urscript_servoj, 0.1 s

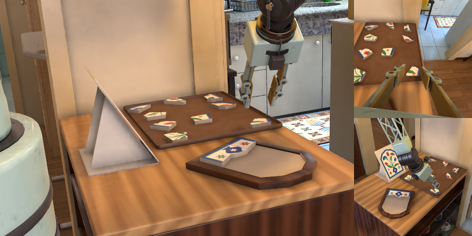R joints -35 57 100 100 25 41, 709 656 91, 10 58 -81, 98 -18 -1, 57. Torso joints 180. Camera 151 -516 439, 25 92 -29, 95 -29 -7
servoj([-0.6196, 0.9993, 1.7465, 1.7391, 0.4348, 0.7221])
rq_move(173)
set_torso([0.180])

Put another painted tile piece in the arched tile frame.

servoj([-0.6627, 0.9966, 1.7711, 2.0527, 0.3523, 0.5892])
